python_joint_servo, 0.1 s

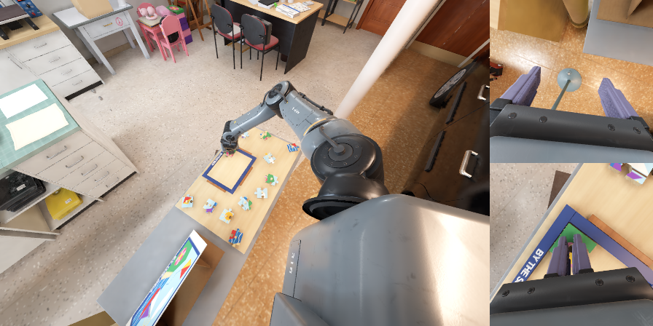R joints 54 62 -101 73 -35 -25 -24, 434 -576 39, 21 -34 -92, -84 -53 1, 10. L joints -27 -7 25 138 38 -97 102, 245 423 212, 23 12 -96, -25 -95 -18, 94. Torso joints 647. Base. Head -73 61. Camera 179 -62 902, 14 -46 -88, -96 -29 0
right.servo_j([0.936, 1.086, -1.770, 1.270, -0.602, -0.443, -0.417])
right.gripper.move(0.010)
left.servo_j([-0.465, -0.130, 0.443, 2.411, 0.662, -1.693, 1.777])
left.gripper.move(0.094)
torso.move(0.647)
base.move(0.000, 0.000, 0.000)
head.move(-1.275, 1.072)

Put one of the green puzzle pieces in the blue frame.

right.gripper.move(0.021)
